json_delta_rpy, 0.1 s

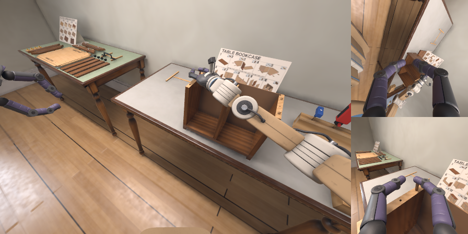R 701 -98 302, 95 29 -12, 29 -96 0, 16, tips 0 -16 146, 0 16 147. L 406 329 358, 52 -42 -74, 82 0 57, 16, tips 0 16 146, 0 -16 146. Base. Head 0 44. Camera 103 2 587, 72 0 -70, 0 -100 0

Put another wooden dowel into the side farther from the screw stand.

{"right": {"position": {"x": -0.1, "y": 0.2, "z": -2.5}, "rotation": {"roll": 0.0, "pitch": -0.1, "yaw": 0.3}, "grip": 0.12}}
